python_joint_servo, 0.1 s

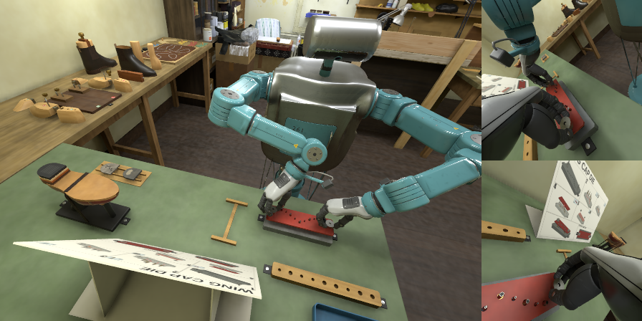R joints 110 13 -104 101 71 -104 137, 510 -80 915, 0 0 -100, 64 -77 0, 18, tips 17 30 124, 24 62 125, 7 63 125. L joints 104 39 -99 93 117 -55 -45, 511 97 915, 0 0 -100, 0 100 0, 17, tips 14 -31 124, 24 -64 125, 6 -63 125. Torso joints 235. Base. Camera 939 -107 1478, -73 -15 -66, -25 97 6
right.servo_j([1.916, 0.223, -1.817, 1.762, 1.242, -1.808, 2.385])
right.gripper.move(0.018)
right.move_thumb(0.017, 0.030, 0.124)
right.move_index(0.024, 0.062, 0.125)
right.move_middle(0.007, 0.063, 0.125)
left.servo_j([1.817, 0.679, -1.720, 1.630, 2.047, -0.957, -0.786])
left.gripper.move(0.017)
left.move_thumb(0.014, -0.031, 0.124)
left.move_index(0.024, -0.064, 0.125)
left.move_middle(0.006, -0.063, 0.125)
torso.move(0.235)
base.move(0.000, 0.000, 0.000)

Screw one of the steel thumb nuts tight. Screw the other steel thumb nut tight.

right.servo_j([1.937, 0.091, -1.869, 1.494, 1.516, -1.898, 2.725])
right.gripper.move(0.004)
right.move_thumb(0.017, 0.031, 0.124)
right.move_index(0.024, 0.061, 0.125)
right.move_middle(0.007, 0.062, 0.125)
left.servo_j([1.753, 0.518, -1.633, 1.346, 2.203, -1.330, -1.354])
left.gripper.move(0.003)
left.move_thumb(0.015, -0.032, 0.124)
left.move_index(0.023, -0.064, 0.125)
left.move_middle(0.006, -0.062, 0.125)
